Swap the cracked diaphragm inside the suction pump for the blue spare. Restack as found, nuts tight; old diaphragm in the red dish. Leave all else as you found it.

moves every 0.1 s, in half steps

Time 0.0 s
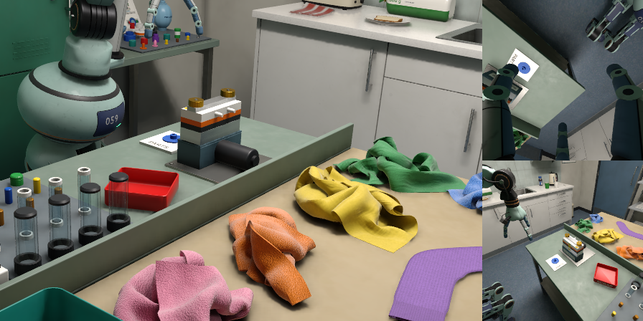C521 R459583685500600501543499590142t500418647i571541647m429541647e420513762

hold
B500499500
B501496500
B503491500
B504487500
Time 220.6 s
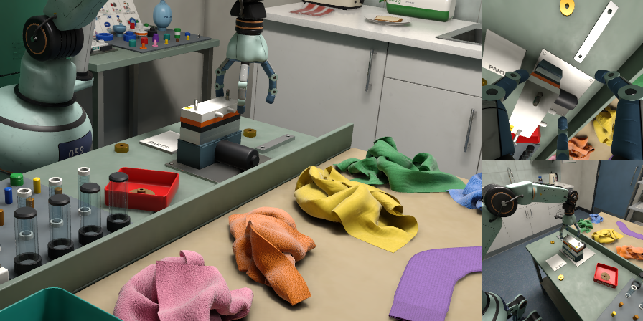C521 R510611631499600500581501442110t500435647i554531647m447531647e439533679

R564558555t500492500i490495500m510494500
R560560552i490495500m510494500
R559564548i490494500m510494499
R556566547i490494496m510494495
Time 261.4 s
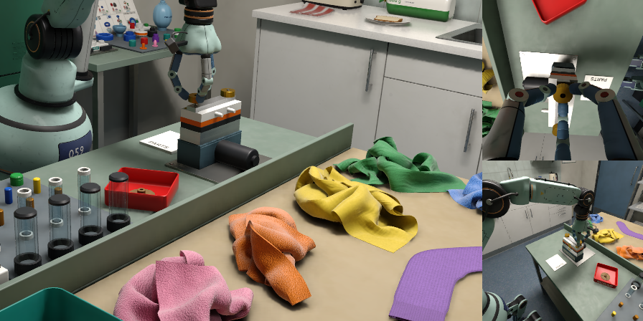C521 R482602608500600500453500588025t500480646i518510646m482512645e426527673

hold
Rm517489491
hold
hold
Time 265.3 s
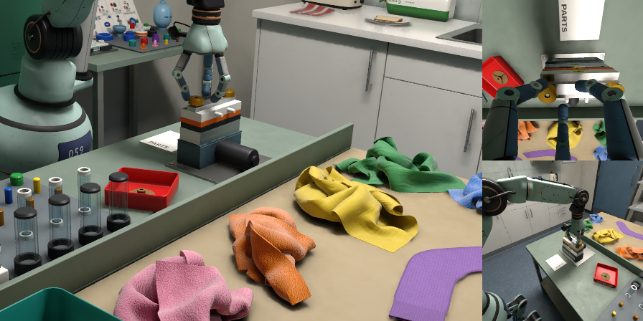C521 R486603614500600499592500538048t500465648i526515647m474516646e427526676

R523500510t500511497
R526500501t500511497
R526500490t500510497
R525500480
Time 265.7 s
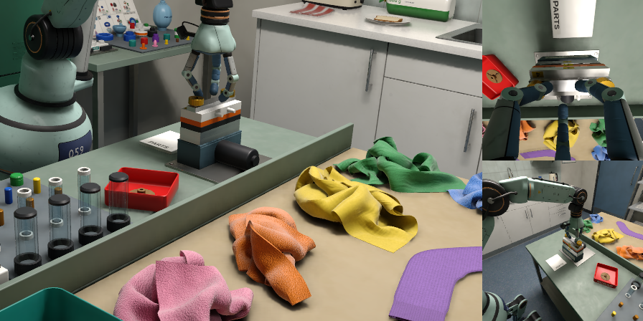C521 R491603616500600500593500538041t500476645i526515647m474516646e429528676

R518500474t500501500
R511500472t500497501
R503500473t500494502
R497500475t500492503
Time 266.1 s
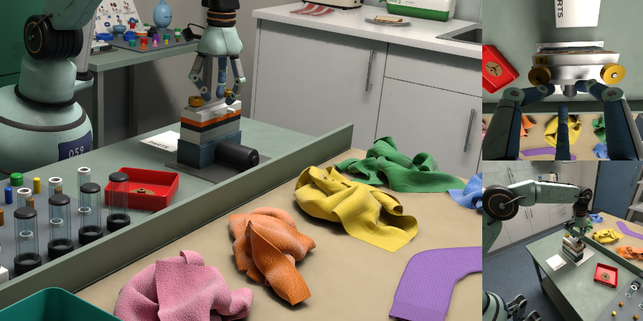C521 R494603610500600500592500538039t500478644i526515647m474516646e432532671

R492502478t500490503
R485500482t500489503
R479500491t500489503
R475502501t500490502
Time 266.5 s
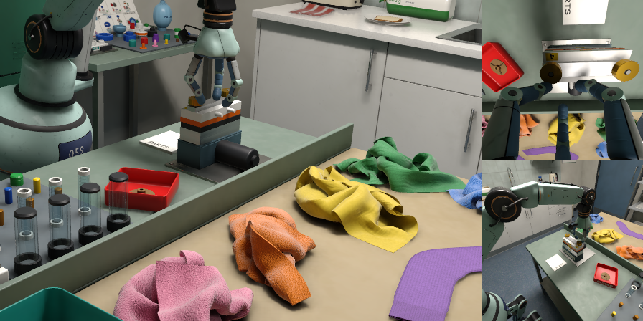C521 R492603606501600500592500538044t500471646i526515647m474516646e431533669

R474502510t500492502
R477502517
R481500524t500499500
R487500528t500502500
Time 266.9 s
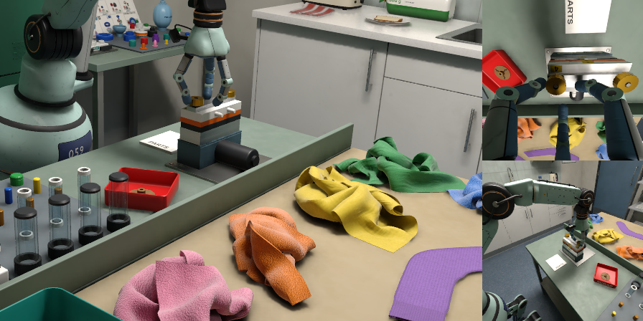C521 R487603609501600500592500539050t500462648i526515647m474516646e428529673

R495500527t500504499
R502500527t500506499
R510500522t500508498
R515500518t500509498
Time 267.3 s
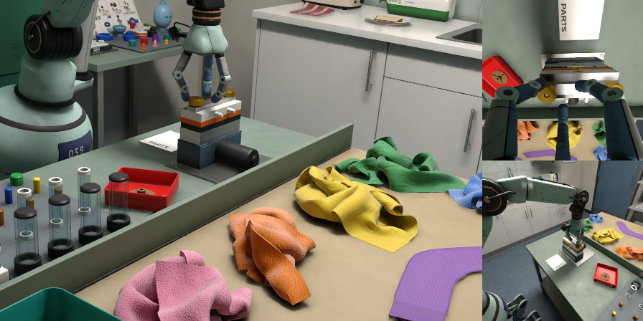C521 R486603614500600499592500538050t500463648i526515647m474516646e427526676

R521500509t500510498
R524500502t500511498
R527500492t500511497
R526500479t500510497
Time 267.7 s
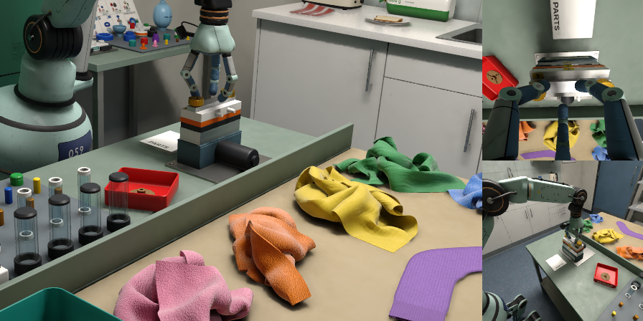C521 R490603616500600500593500537044t500471646i526515647m474516646e429528676

R520500469
R511500468t500499500
R505500473t500496501
R499500475t500495502
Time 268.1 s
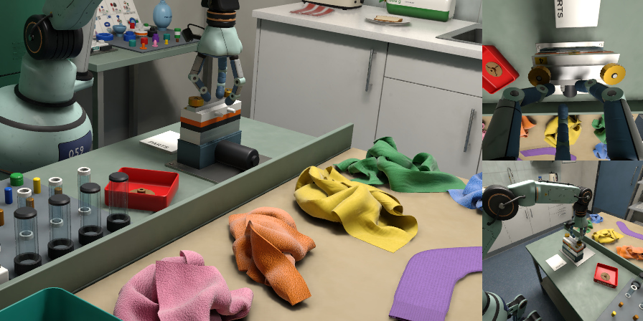C521 R494603610500600500592500538039t500478644i526515647m474516646e432532671

R491502476t500493503
R485502482t500492503
R479500491t500491503
R476500498t500490503
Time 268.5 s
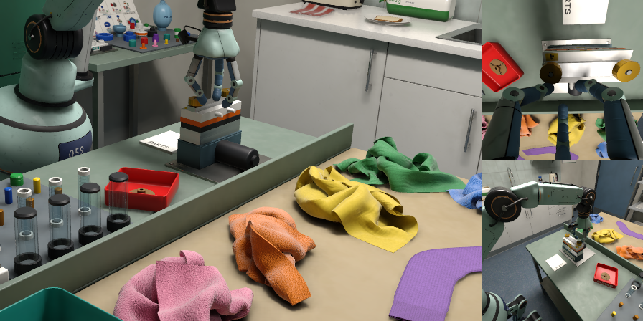C521 R492603606501600500592500538041t500476645i526515647m474516646e431533669

R474502510t500489503
R475502520
R482502526
R489500528t500501499
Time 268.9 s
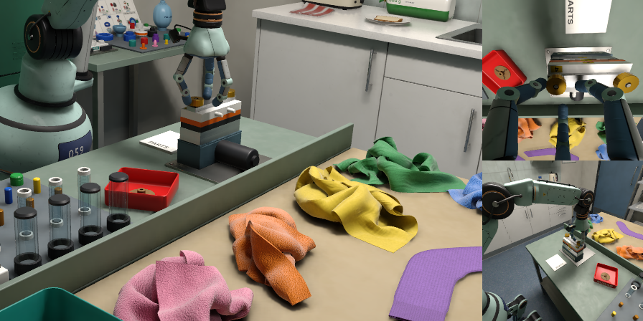C521 R487603609501600499592500539049t500463648i526515647m474516646e428529673

R496500529t500503499
R502500529t500506498
R509500524t500507498
R516500520t500509498
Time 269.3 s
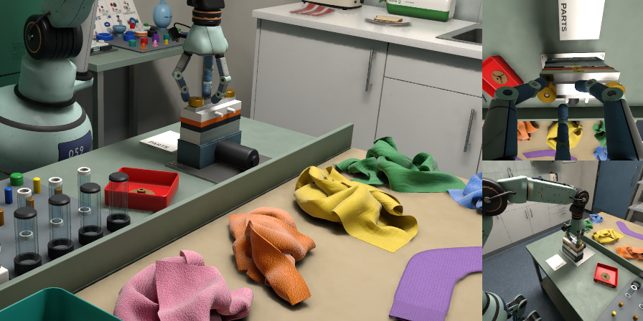C521 R486604614500600499592500538049t500463648i526515647m474516646e427526676

R521500511t500510498
R524500502t500511498
R527500492t500511498
R527500481t500510497
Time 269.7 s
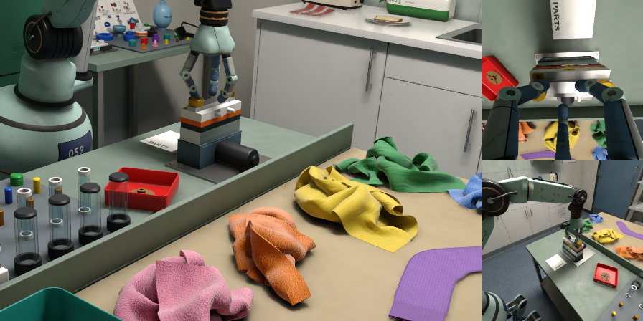C521 R490604616500600500593500537044t500471647i526515647m474516646e429528676

R522500468
R511500468
R505500473t500497501
R499500475t500495502
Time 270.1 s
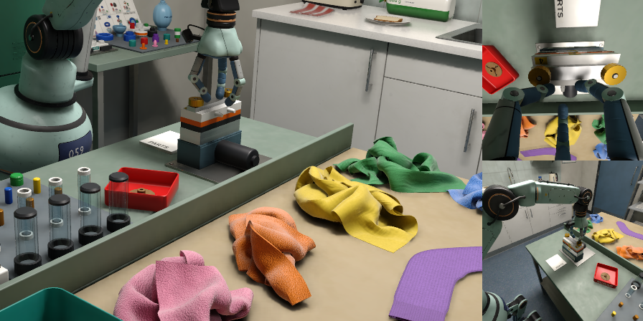C521 R494603610500600500592500538039t500478644i526515647m474516646e432532671

R492502478t500493503
R485500482t500492503
R479500491t500491503
R477500500t500491502
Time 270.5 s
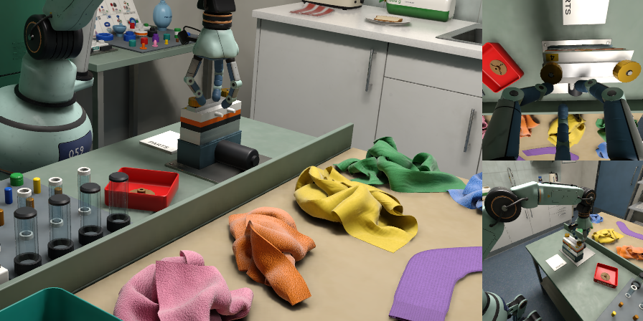C521 R492604606501600500592500538041t500475645i526515647m474516646e431533669

R476502509t500491502
R477502519
R482500526t500497501
R487500528t500501500
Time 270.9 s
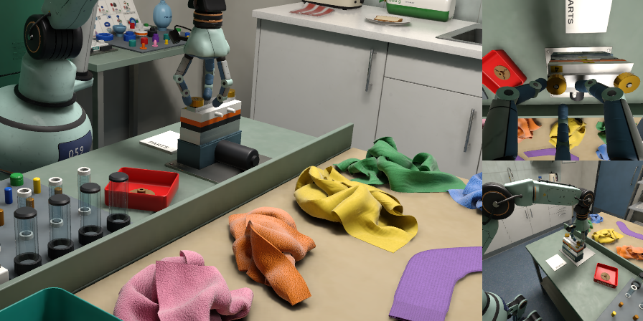C521 R487604608501600499592500539049t500464648i526515647m474516646e428529673

R494500519t500504499
Rt500505499
Rt500506499
Rt500508498
R501500504t500509498
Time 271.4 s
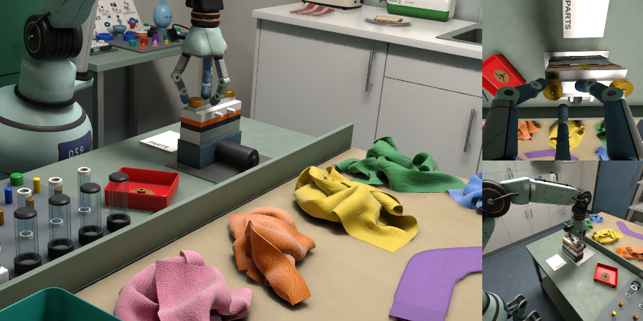C521 R486604611500600500592500538049t500464648i526515647m474516646e427527674

R503500514t500509498
R507500523t500510498
R514500525t500511497
R519500521
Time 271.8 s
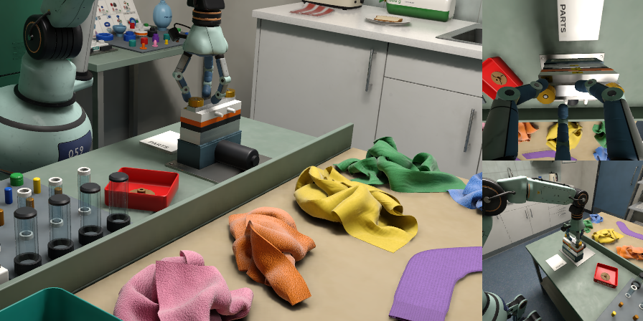C521 R487604615500600500592500538047t500466647i526515647m474516646e427526676

R523500510t500512497
R526500501
R526500490t500507498
R525500482
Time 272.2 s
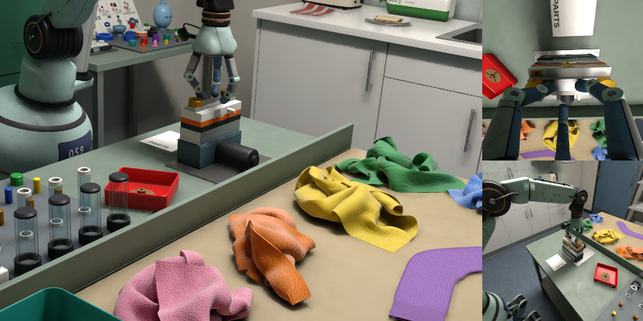C521 R492604615500600500593500538040t500477645i526515647m474516646e429528676

R519500476t500499500
R512500474t500496501
R505500474t500493502
R499500475t500492502
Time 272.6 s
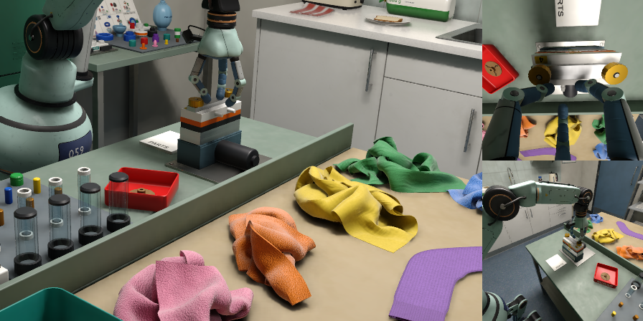C521 R494604610500600500592500538040t500477644i526515647m474516646e432532671

R490500478t500491503
R483500483t500490503
R477500490t500489503
R476502498t500489503
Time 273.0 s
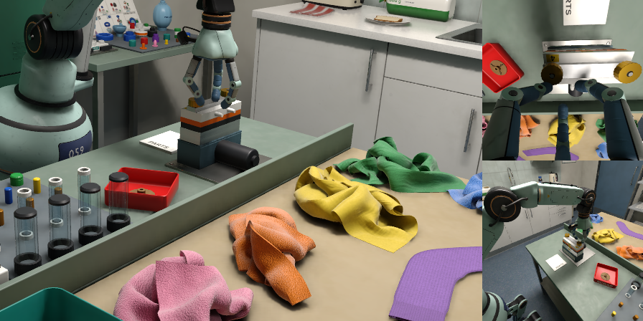C521 R491604606501600499592500539043t500472646i526515647m474516646e431533670

R476502509t500489502
R475502520
R480500527
R487500528t500502500
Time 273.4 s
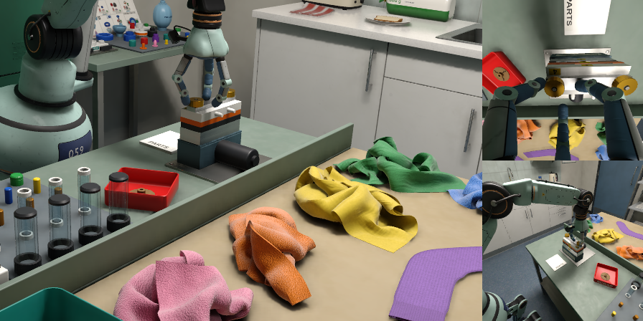C521 R487604609501600500592500539050t500461648i526515647m474516646e428529673

R495500527t500504500
R500500523t500506499
R488498509t500507499
R476500492t500508498
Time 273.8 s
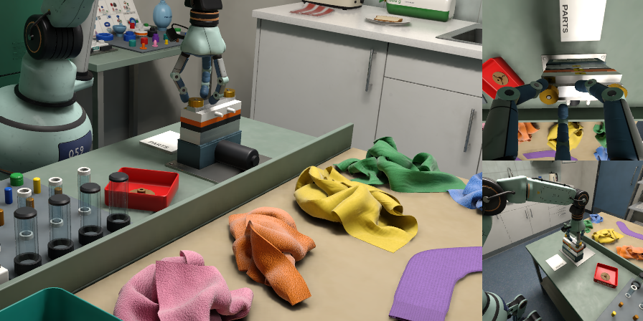C521 R484604613500600499592500538047t500467647i526515647m474516646e426525676

R480500475t500506499
R492500467500494500500t500502499
R500500477501464502500
R502502493501430502500t500499500
